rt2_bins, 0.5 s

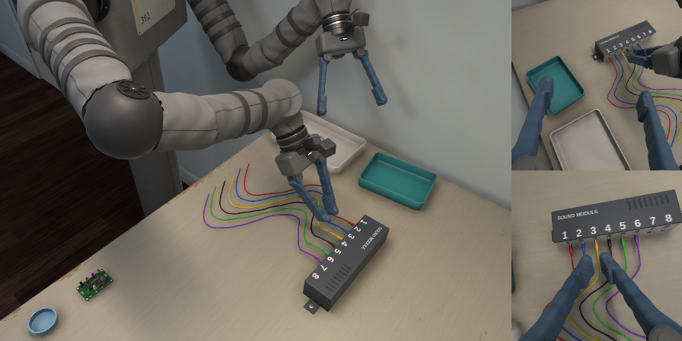R 586 -240 71, 52 -22 -83, -39 -92 0, 10. L 584 -39 210, 38 -56 -73, -85 -52 -5, 124. Camera 625 -815 718, -23 69 -69, 95 32 0

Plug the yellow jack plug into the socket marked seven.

0 142 122 103 128 128 128 234 128 128 128 128 128 128 0
